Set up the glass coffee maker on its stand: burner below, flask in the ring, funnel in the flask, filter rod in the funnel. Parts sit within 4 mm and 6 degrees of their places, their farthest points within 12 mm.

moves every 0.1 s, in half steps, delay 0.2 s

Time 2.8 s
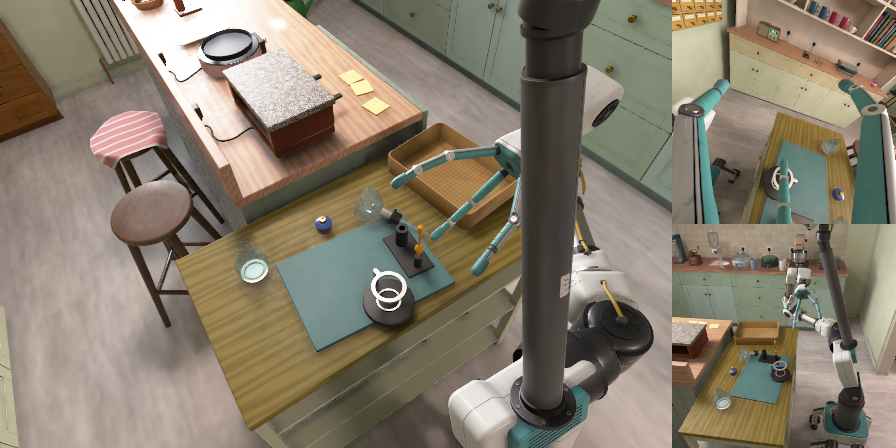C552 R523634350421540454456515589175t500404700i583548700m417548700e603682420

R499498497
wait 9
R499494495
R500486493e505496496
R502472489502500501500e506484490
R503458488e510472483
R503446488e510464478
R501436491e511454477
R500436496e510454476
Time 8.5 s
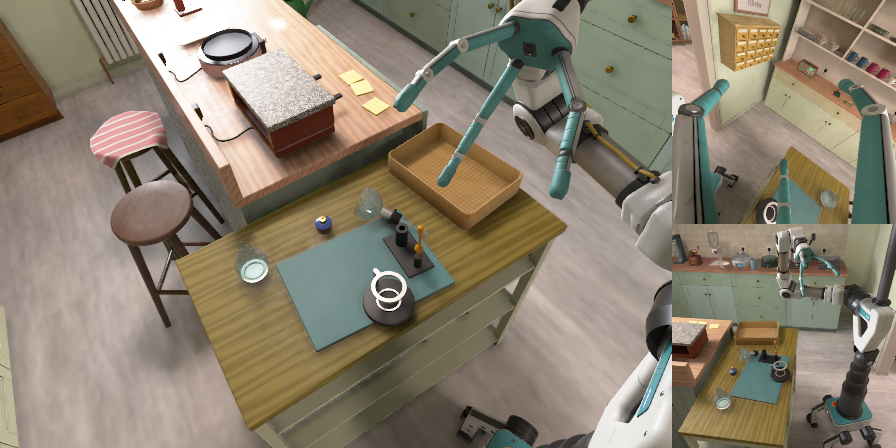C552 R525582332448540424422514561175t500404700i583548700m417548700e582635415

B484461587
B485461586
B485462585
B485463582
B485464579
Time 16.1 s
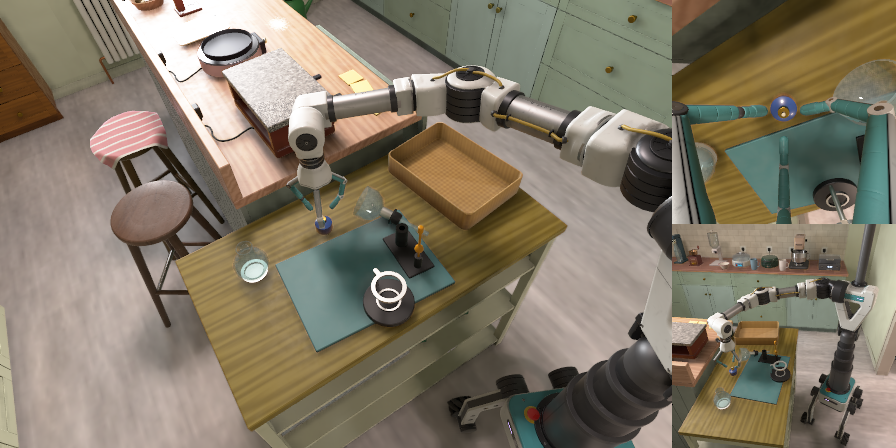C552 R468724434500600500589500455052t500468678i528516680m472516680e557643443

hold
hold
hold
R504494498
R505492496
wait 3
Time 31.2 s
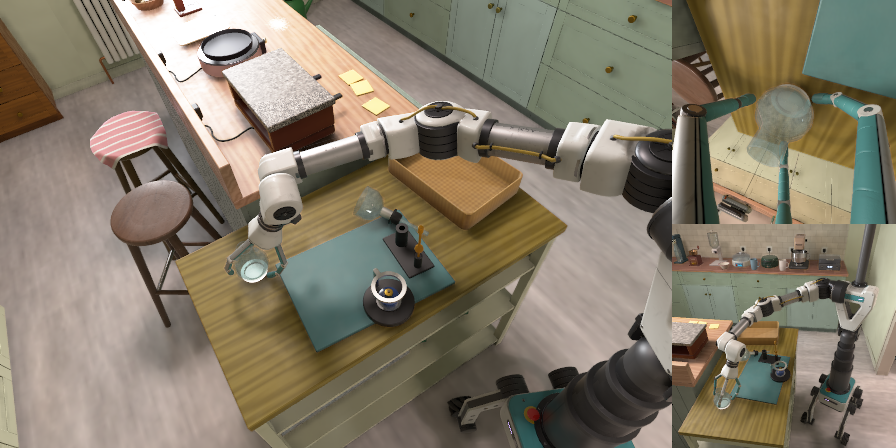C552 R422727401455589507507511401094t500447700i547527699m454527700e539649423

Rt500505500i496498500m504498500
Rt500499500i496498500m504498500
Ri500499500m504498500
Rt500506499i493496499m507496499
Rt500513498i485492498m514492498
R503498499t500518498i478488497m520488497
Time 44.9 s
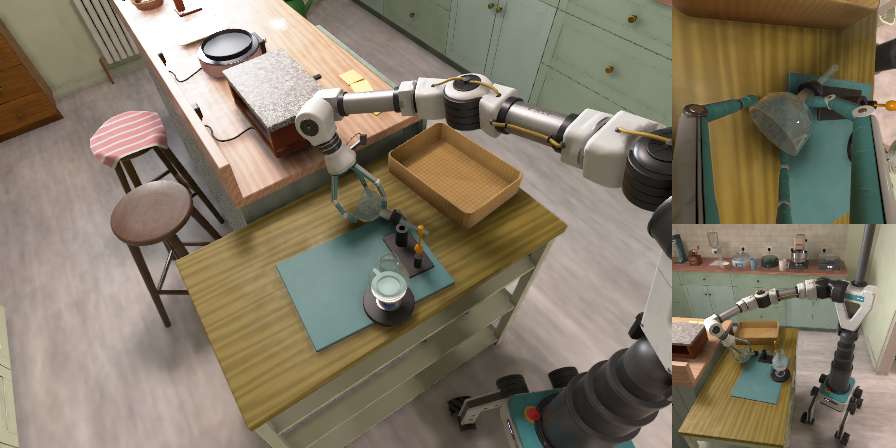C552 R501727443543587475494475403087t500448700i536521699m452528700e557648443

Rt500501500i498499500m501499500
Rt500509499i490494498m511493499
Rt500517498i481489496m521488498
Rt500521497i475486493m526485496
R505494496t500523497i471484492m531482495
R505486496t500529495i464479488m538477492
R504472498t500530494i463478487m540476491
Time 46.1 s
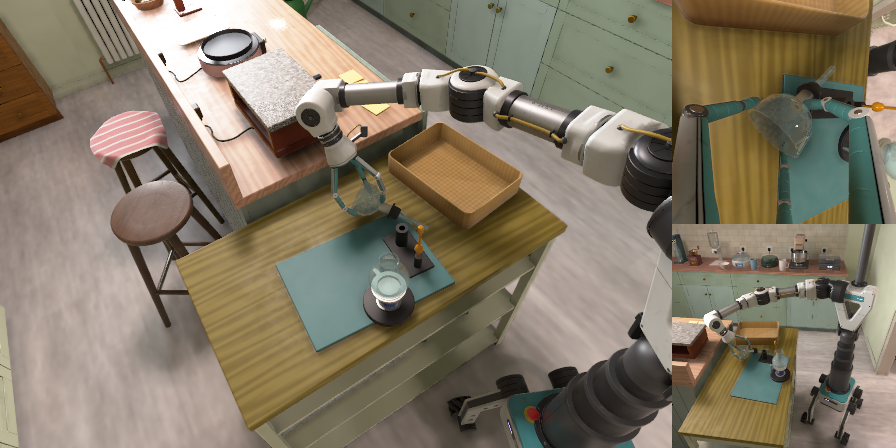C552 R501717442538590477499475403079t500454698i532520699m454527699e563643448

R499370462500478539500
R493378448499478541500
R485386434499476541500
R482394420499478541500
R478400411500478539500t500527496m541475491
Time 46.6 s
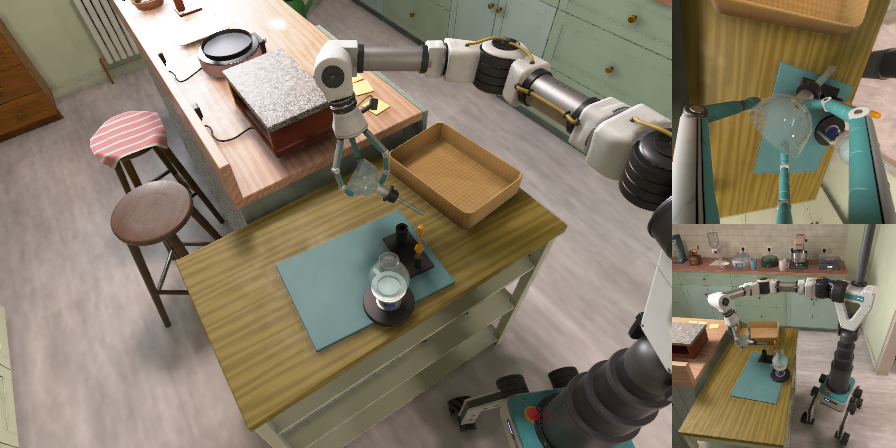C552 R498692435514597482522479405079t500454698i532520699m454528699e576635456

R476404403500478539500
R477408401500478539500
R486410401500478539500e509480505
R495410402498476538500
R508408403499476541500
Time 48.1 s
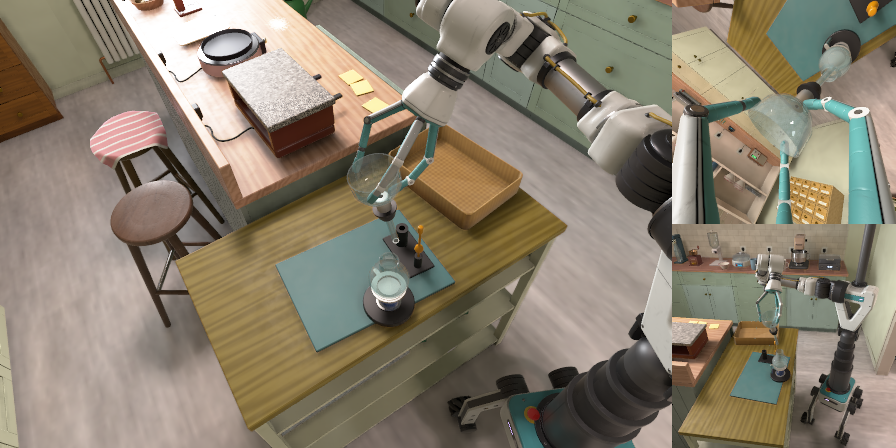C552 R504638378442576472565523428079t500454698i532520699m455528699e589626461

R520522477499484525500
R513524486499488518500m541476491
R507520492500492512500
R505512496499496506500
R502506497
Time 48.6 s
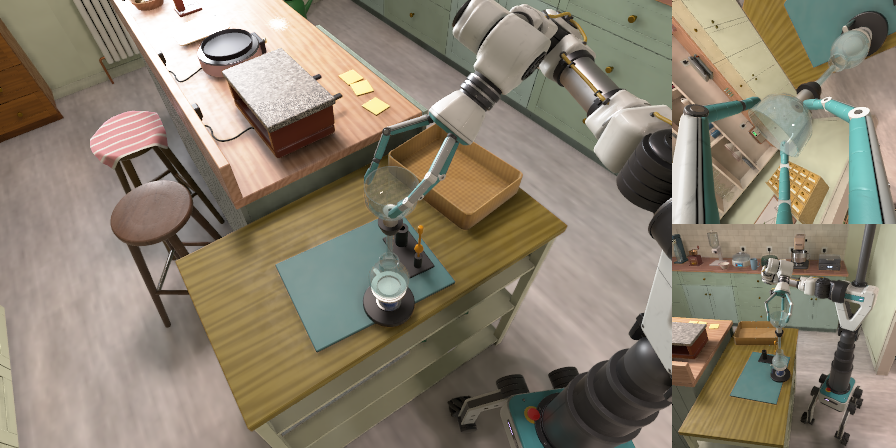C552 R507641372433565465567535435079t500454698i533520699m455528699e602629464

hold
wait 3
R504498498
hold
Ri461479487m541476490
hold
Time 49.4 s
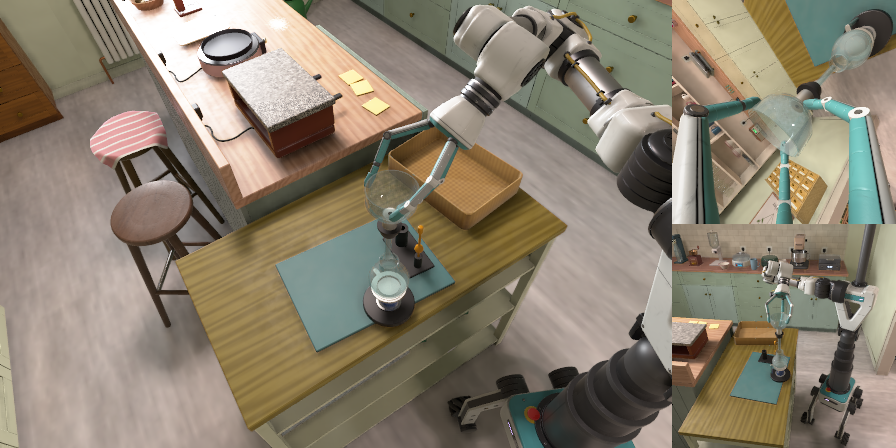C552 R507642372432564464568535435079t500454698i533520699m455528699e603629464

hold
R501506498501500498500
R501518498502500497500
R498542499501500494500
R498562499500500493500
R500578500
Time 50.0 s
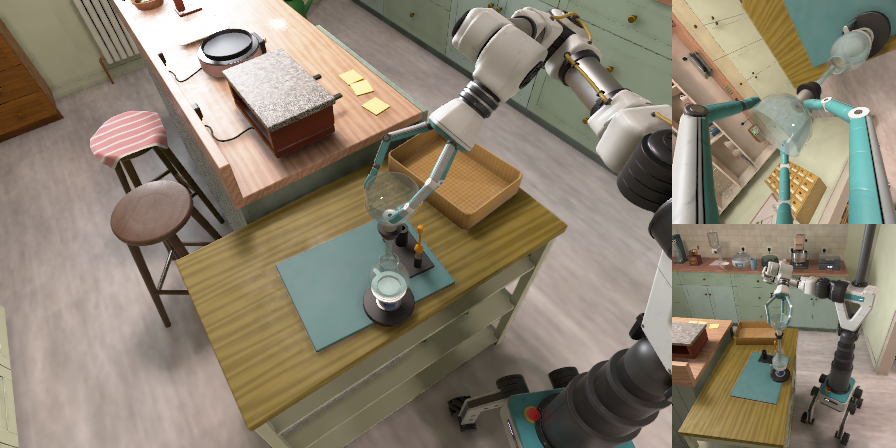C552 R507645372433566465568535435079t500454698i532520699m455528699e604629464

R502584501
R503576499
R504562498
R502546497
R502534497
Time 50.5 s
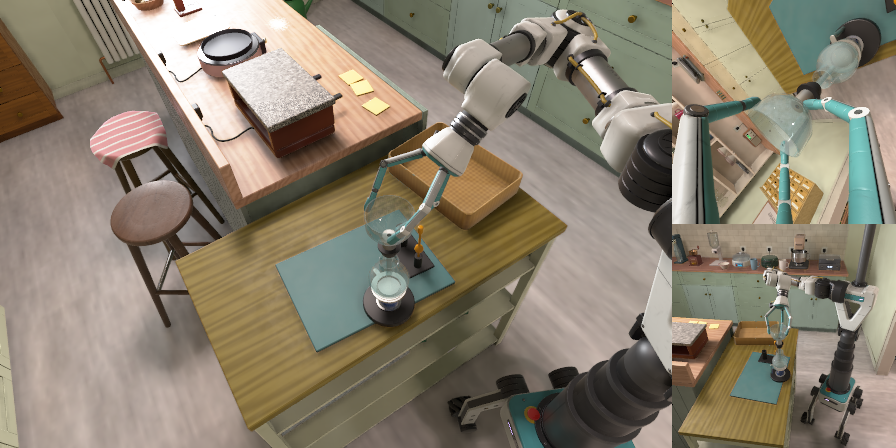C552 R507662373435567464569533435079t500454698i532520699m455528699e609630465

R502526497
R504522498
R504520498
R504516498
R502510497
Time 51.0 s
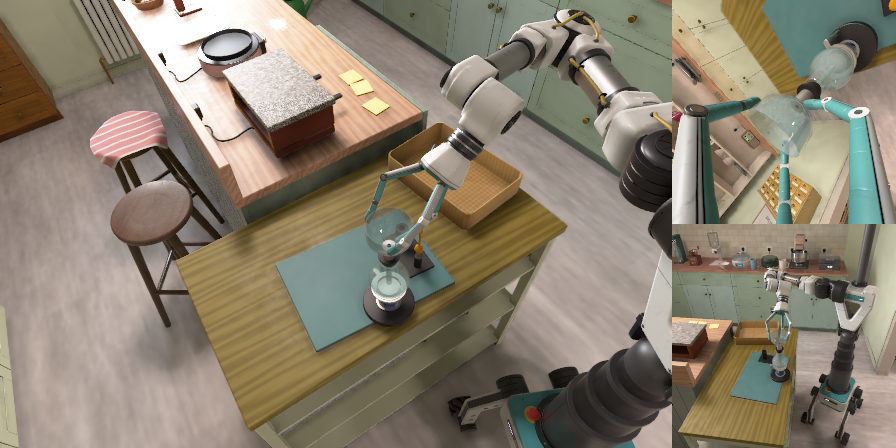C552 R507668373435567464569533435079t500454698i532520699m455528699e611630465

Ri462480487m542478490
R502506497501500498500
hold
R502506497
hold
R501498498500500500500
Ri463480487m544479490
hold
R502498497
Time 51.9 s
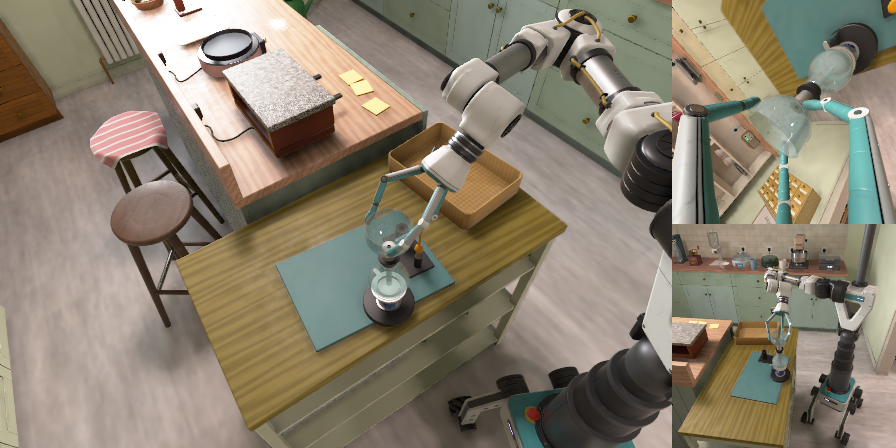C552 R507669373434567464569533435079t500454698i531520699m454527699e612630465

R502496497
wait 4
R504498498t500513498i481489495m522489497
Rt500499500i499500500m500500501
Ri501500500m499500500
Rt500499500i501501500m499501500
R502498497t500499500i501501500m499500500
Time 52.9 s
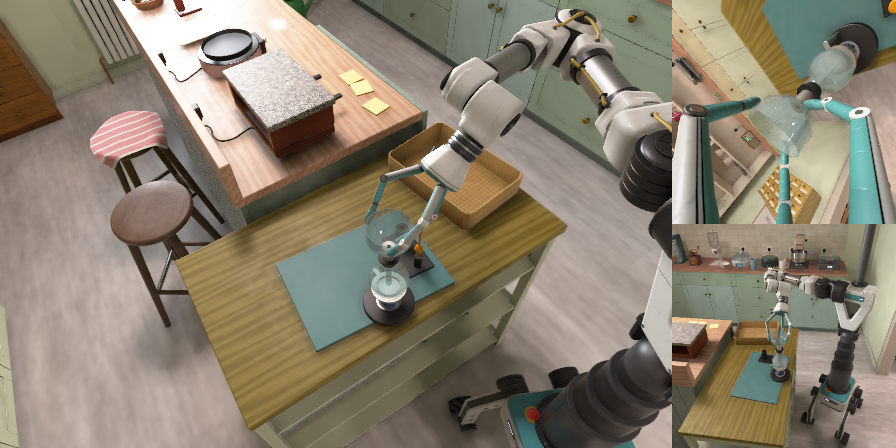C552 R507669373434567464569533435083t500452698i534521699m452529700e612630465

Rt500498500i502501500m499501500
Rt500491501i511505500m493503500
Rt500486501i518509500m489505500
Ri517508500m491504500
Ri510505500m496501500
Rt500499500m501499500
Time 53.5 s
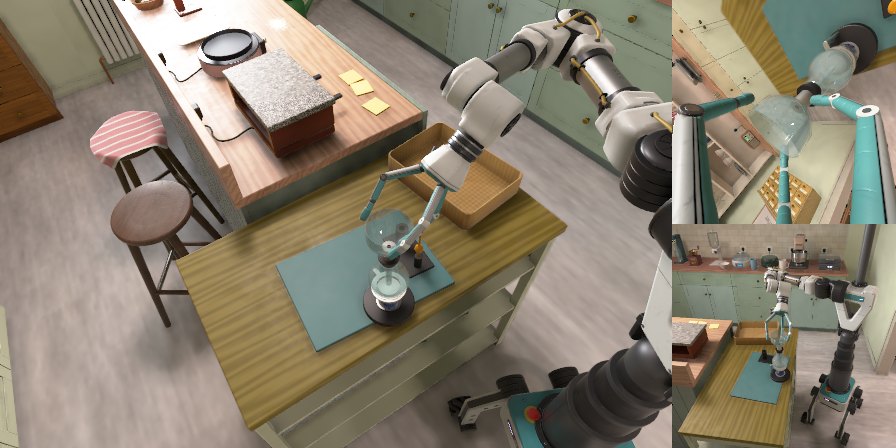C552 R506669373434567465569533435112t500439699i550530699m442534700e612630465

Rm503498500
R500500496501500498500t500494500i506503500m497502500
R500506493504500493500t500489500i511506500m492505500
R496510491508500486500m493504500
R491512488513500478500i505503500
R487510486518500469500
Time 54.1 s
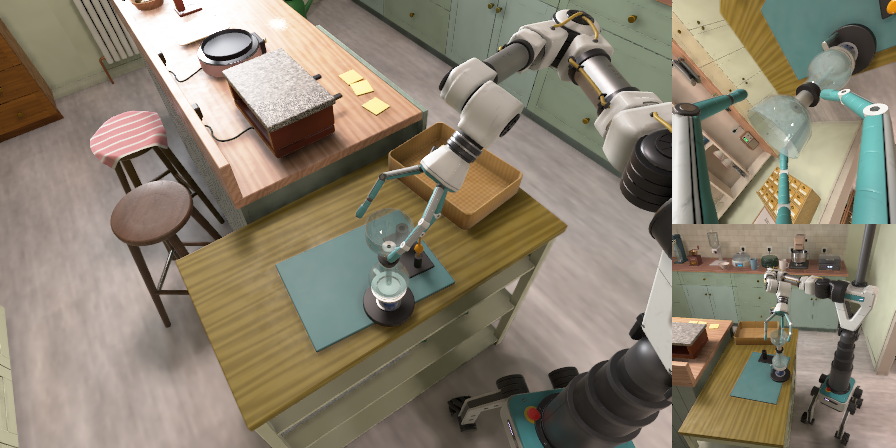C552 R506670373437569466570532436133t500428699i563536699m436537700e608630465

R485510482521500464500
R485512482522500458500
R488516484523500456500
R492518486525500457500
R495520488525500457500
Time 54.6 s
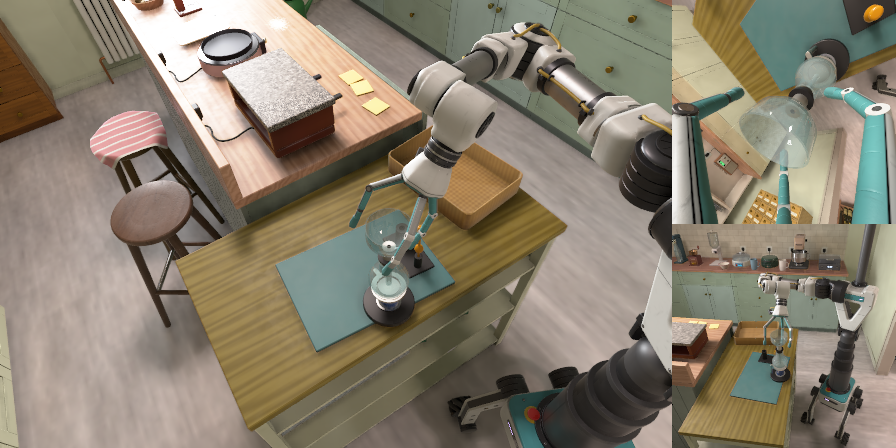C552 R504675371461589478578519440135t500427699i564537699m436537700e582632459

R498522492524500459500
R502526497524500459500
R505528499522500462500
R507524500518500469500
R507518500514500476500e463500472
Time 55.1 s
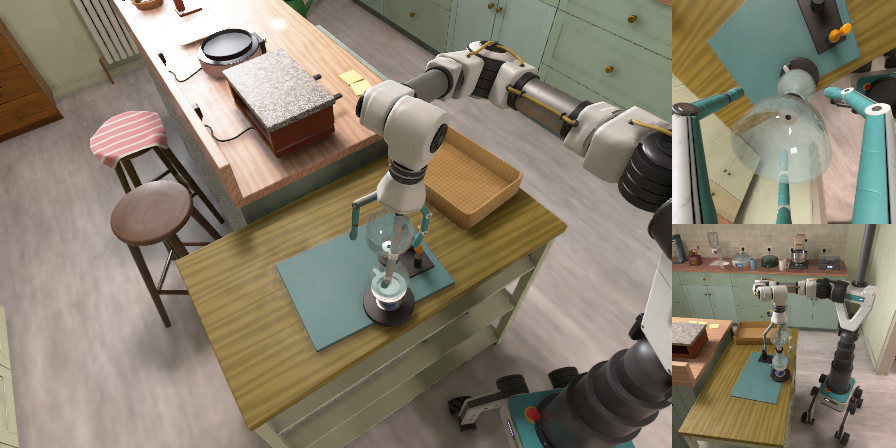C552 R506681371487599492581506442135t500427699i564537699m436537700e561633447

R507514500510500483500e478496482
R506518501509500489500
R504526500
R503532499
R504534498
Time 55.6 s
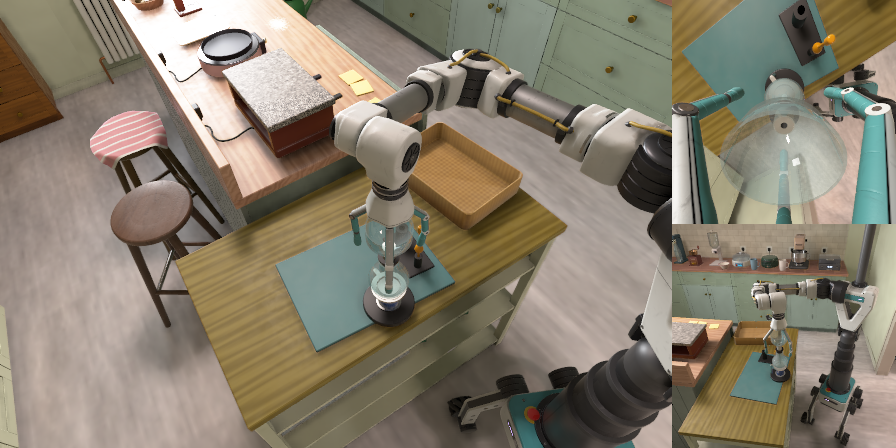C552 R507685372500600500582500443135t500427699i564537699m436537700e555633443

R504532498
R504530498
R503532499
R501538498
R500538500
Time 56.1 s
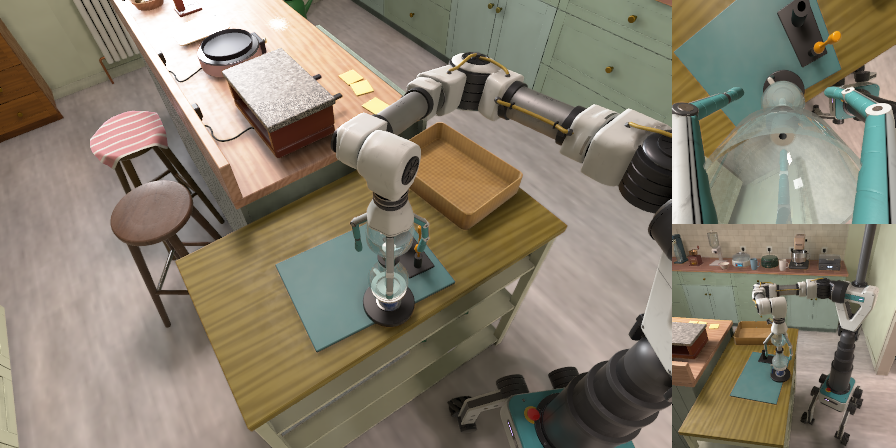C552 R508691372500600501582501443136t500426699i564537699m436537700e556636443

R501534498t500500501
R501534498
Ri498498501
Rt500503501
Rt500505501i492495502m504498501
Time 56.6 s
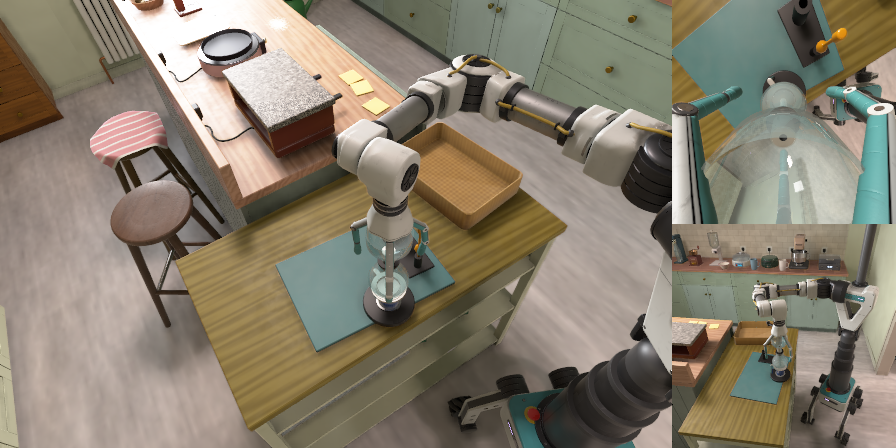C552 R507694372500600501582501443139t500423699i566539699m436537700e556637443

Rt500510501i487492502m510494501
Rt500509501
R502530501t500505501i493496502m505497501
R503520499t500498500i502501500m497502500
R503506499t500495500i505503500m493504500
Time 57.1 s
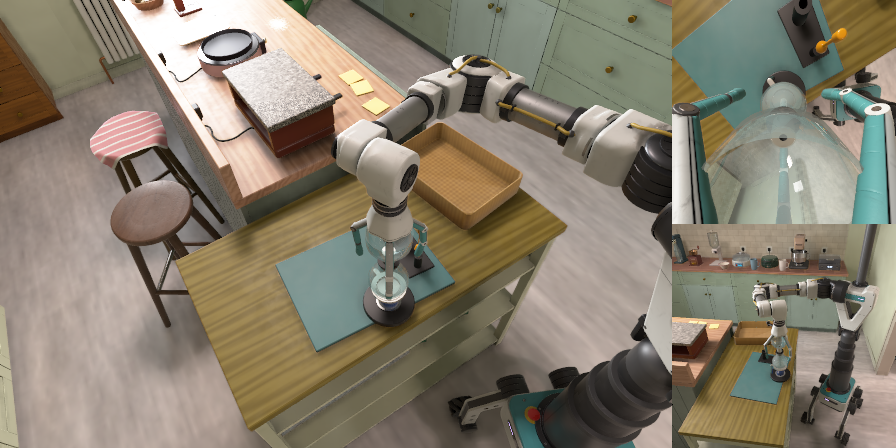C552 R507694372500600501582501443126t500428699i561535699m443533701e556637443

R504482498t500495500i505502500
R504454498496502502500t500497500i503502500m496503500
R505414496497502510500t500498500i502501500m497502500
R509380496499500518500t500499500i502501500
R509364496500500523500m498501499
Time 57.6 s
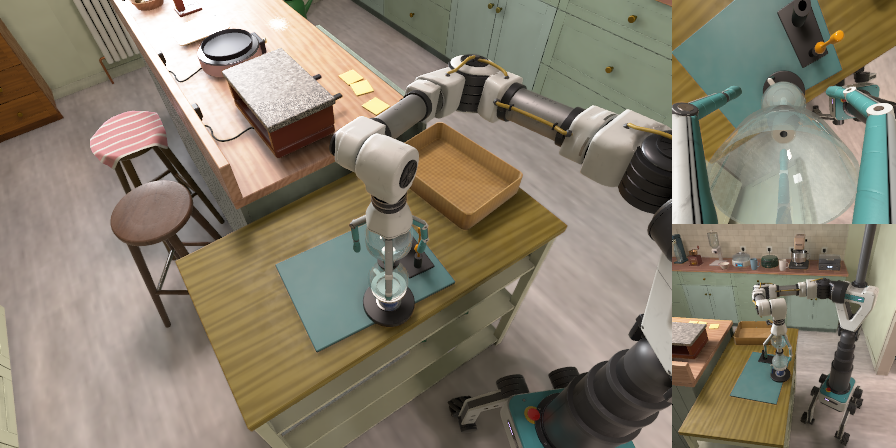C552 R507688372499600500582501442140t500422699i567539699m436537700e556635443

R511360497502500524500t500504500i496497501m500500499e510444506
R509364496500500523500t500510500i490494500m505497499
R508372498500502521500t500513500i488493500m510494499
R508400498495510516500t500512500i490495500m510494500e525434508
R506430501492520509500t500508501i491495501m509495501e530448515
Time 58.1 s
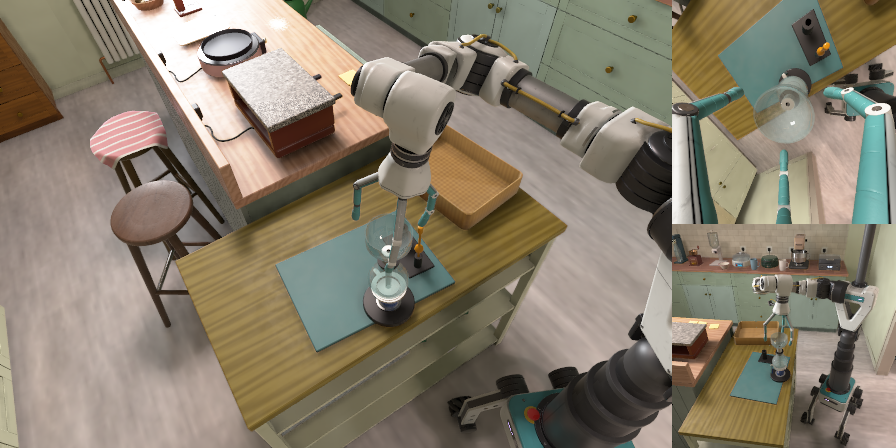C552 R507660372482598500580515442126t500431699i559534699m439535699e557624443

R514460513487532506500t500502500i498499500m502499500e544470528
R523482525482538503500t500505500i495497500m505497500e552502537
R538502545480540502500t500510500i492495500m508495500
R554516562480542502500t500512500i490494500m511494500
R562524568482540503500t500512500i490494500m511494500
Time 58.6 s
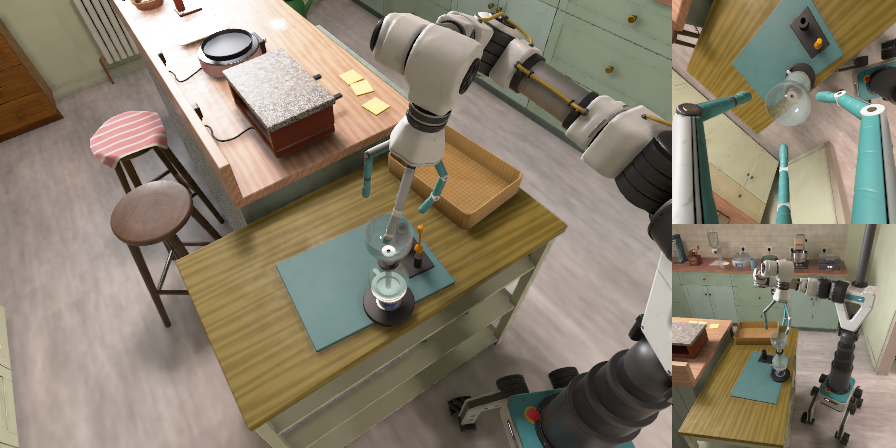C552 R510651375477597496565512425103t500442700i549529699m450529699e565618448

R561530566485538503500t500512500i490494500m510494500
R554536559485538503500t500512500i490494500m510494500
R548542553482540503500t500512500i490494500m510494500
R544548548480542502500t500512500i490494500m511494500
R540554542480544502500t500512500i490494500m510494500
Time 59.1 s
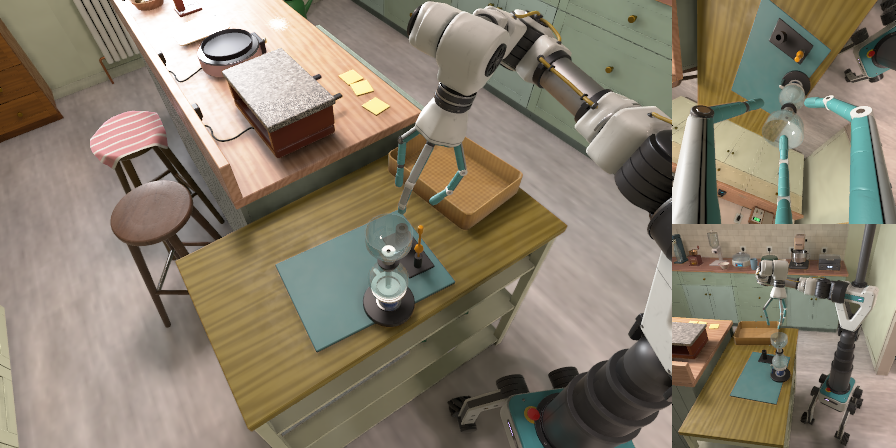C552 R521658389472596490541503409064t500462700i534519699m466519700e588626460

R534564533480544502500t500512500i490494500m511494500
R528572528479544504500t500502499i497498499m503498499
R521576519481542505500t500514496i483490495m517490495
R518578513482540503500t500503500i498499500m502499500
R510570506485536503500i498499501m502499501
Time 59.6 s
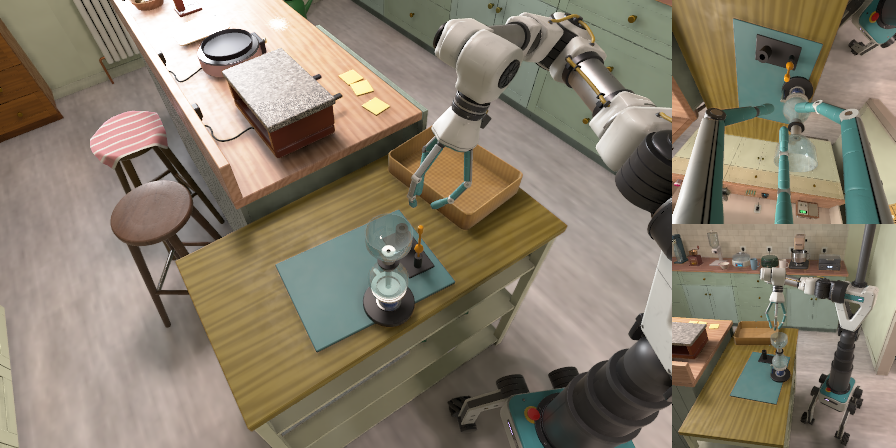C552 R528673396465593486507488401024t500481697i516509697m484509697e611632465

R506562501487530502500t500502500i496498500m505498500
R503544499490520501500t500515495i480488493m520488493
R504528498493512500500t500502500i498499500m502499500
R503514499497506501500t500494503i508505503m492505503
hold
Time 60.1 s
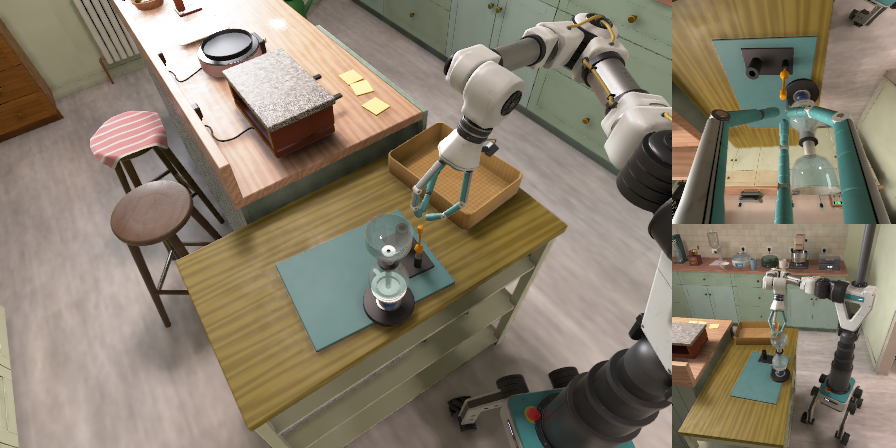C552 R528684397462591485491480402002t500490696i506502695m495502695e621633465

Rt500495501
hold
R502496497m499500500
hold
R502500497
R502510497
R501524498
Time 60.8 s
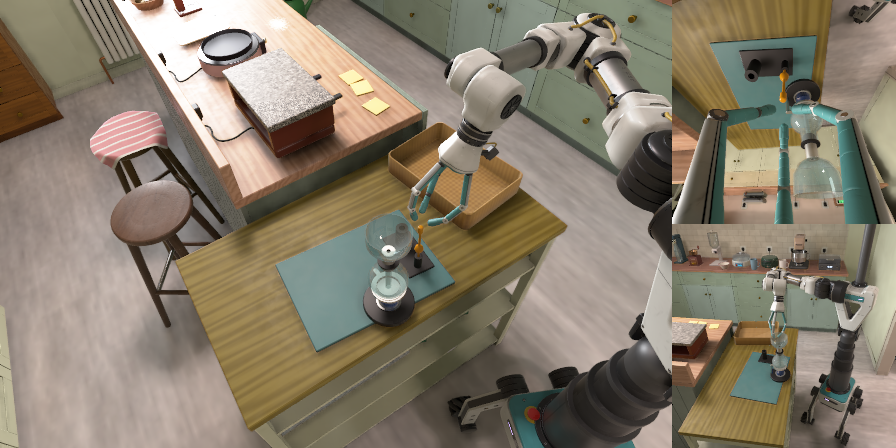C552 R528685397461591485489480403028t500479699i518510699m482510700e622633465

R501538498
R501544498e518506501
R502544497e516506500
R501536498t500505500i496497500m504497500e513508501
R502528497
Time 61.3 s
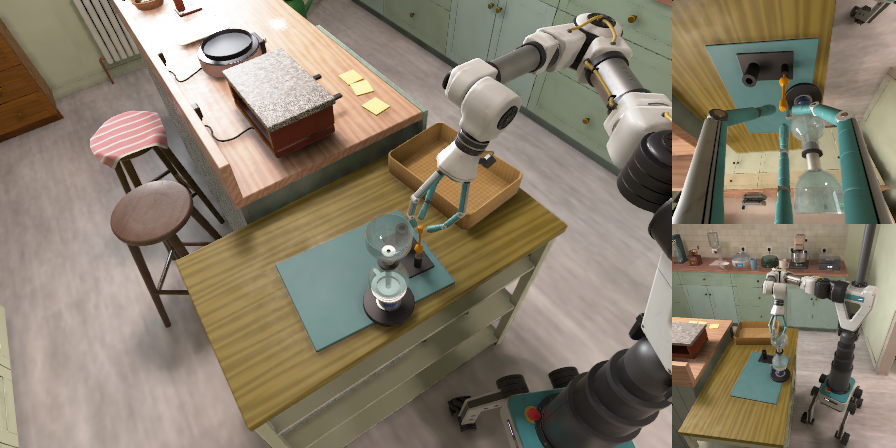C552 R528692397461591485490480403028t500479699i518510699m482510700e623633465

R501518498t500505500i496497500m504498500
Rt500505500i496498500m505498500
Rt500505500i496498500m505498500
Rt500505500i495498500m504497500
Rt500505500i496498500m504497500
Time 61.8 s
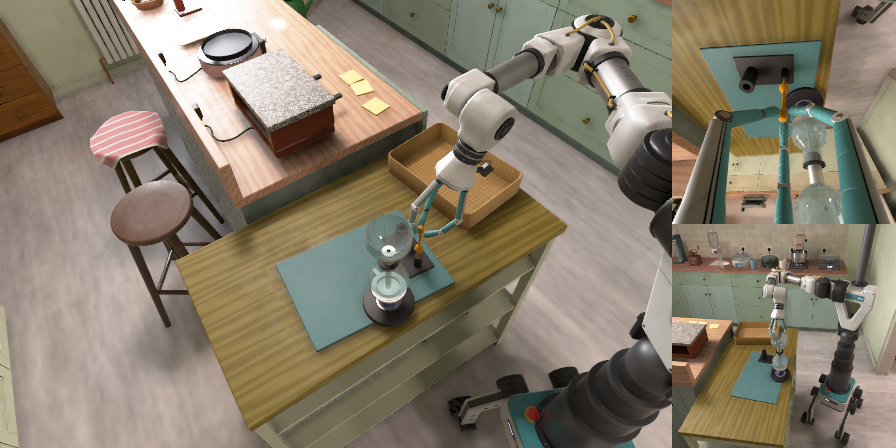C552 R528697397461591485490480403013t500488700i512507700m489507700e623634465

Rt500503499i496498498m504497498
Rt500507497i490494495m511494495
Rt500512495i484490493m517490492
Rt500513494i483490492m518490492
Rt500513495i483490493
R502494497
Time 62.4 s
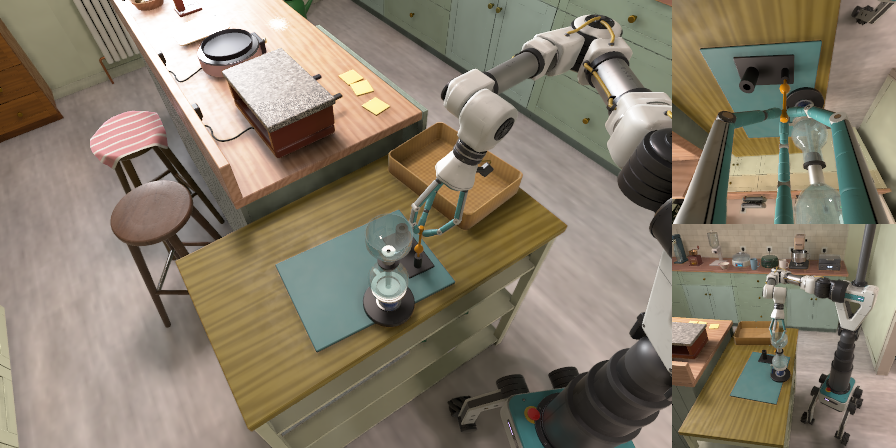C552 R528697397461591485490480403009t500490699i510506699m491505699e623634465

R502486497t500512496
R502472497
R502448497
R501424498
R503408499
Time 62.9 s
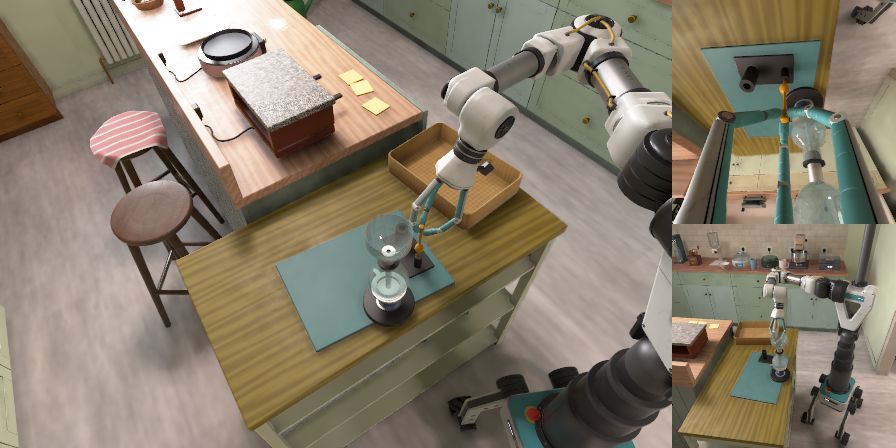C552 R528693397461591485490480403008t500490698i510506699m491505699e623634465

R502398497
R502390497
R502382497501498498500
R502374497501496498500
R502368497502494497500
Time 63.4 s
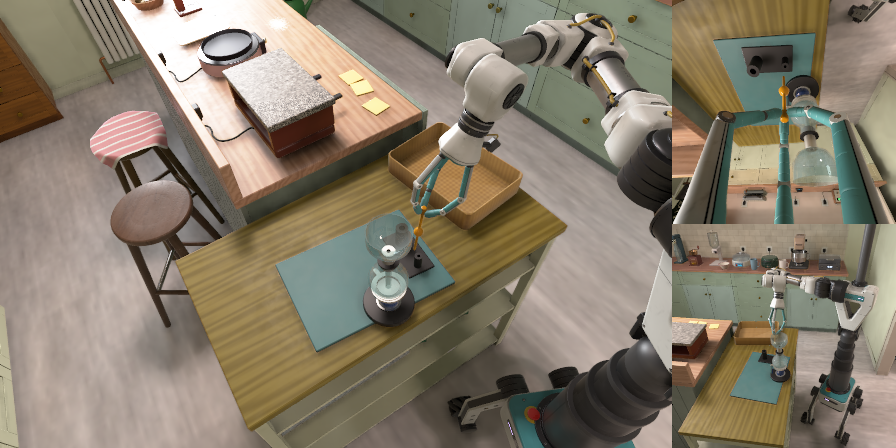C552 R528675397461591485489480403008t500490698i510506699m491505699e617632465

R502364497
R500362496502494497500
R496364491
R489366482504494498500
R476376465504494498500i484489493m517491493
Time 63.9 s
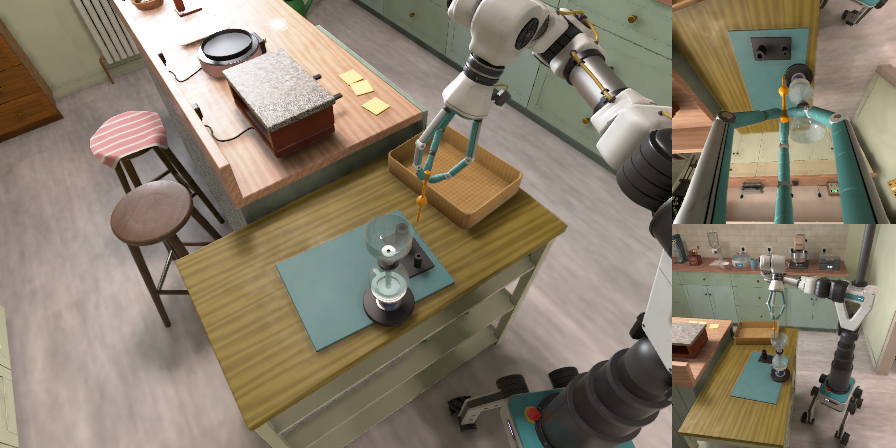C552 R528644397464592484493481402008t500490698i510506699m491505699e601627464

R461386447504492498500e383440455
R445410427502494497500e386436445
R435432413504494498500e400434442
R431456407e423436446
R433472412503496499500e444442453
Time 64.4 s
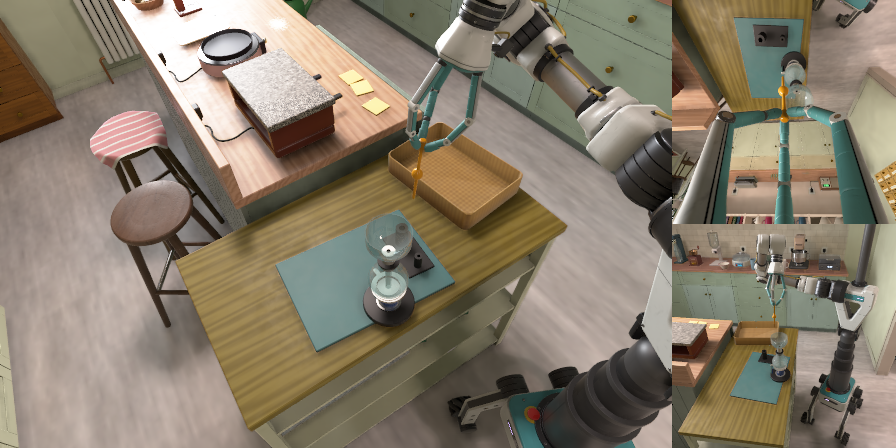C552 R521624388467593484497482402008t500490699i510505699m492506699e575614454

R447490428500496500500e463460464
R459508446500496500500
R477534468500496500500
R490556485
R500568496
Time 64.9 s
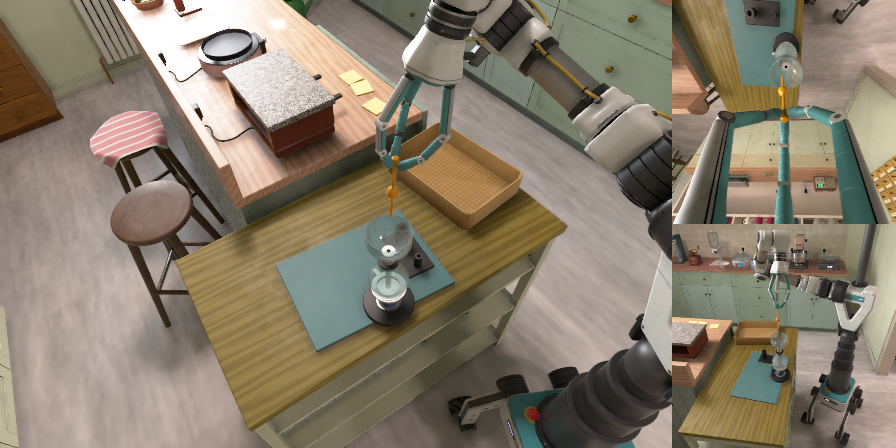C552 R508621373469594485500484401008t500490699i510505699m492506699e565606445

R505568499
R504554498
R502538497
R502520497
hold
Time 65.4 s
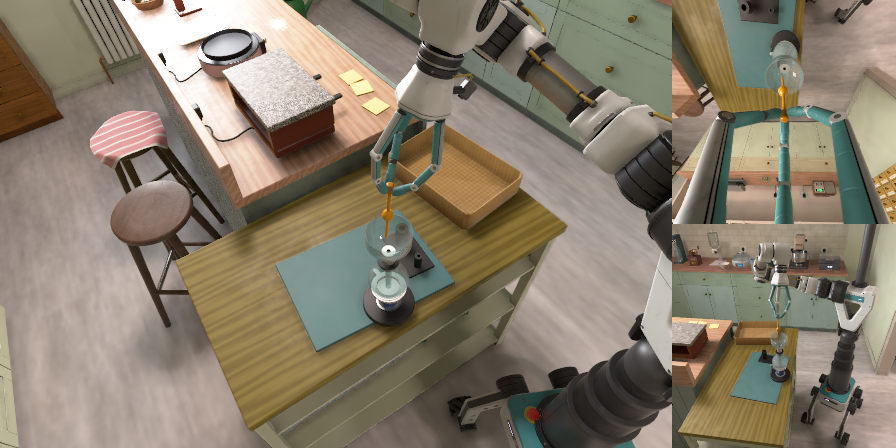C552 R507634372469594485501484401008t500490699i510505699m492506699e567612448

hold
hold
Rt500511496i482490492m516491493
hold
hold
R503504499
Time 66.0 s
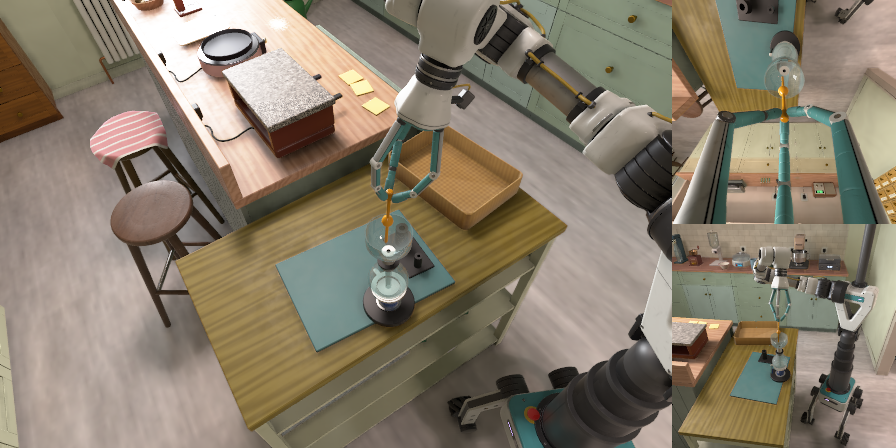C552 R507636372469594485501484401008t500490698i510505699m492506699e567613449

R503510499499500497500
R502518501496500495500
R500522500494500494500
R500522500
R501516498497500498500
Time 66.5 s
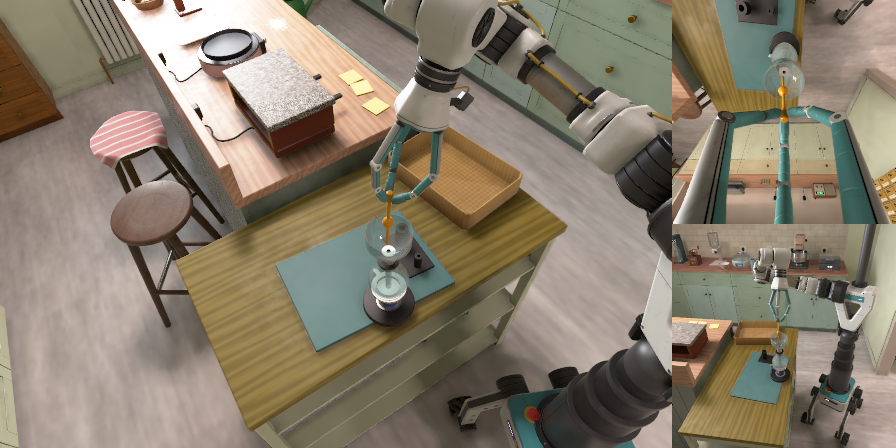C552 R507638372470594483500483402008t500490698i510506699m492506699e568614450

R504510498
hold
R504502498
hold
hold
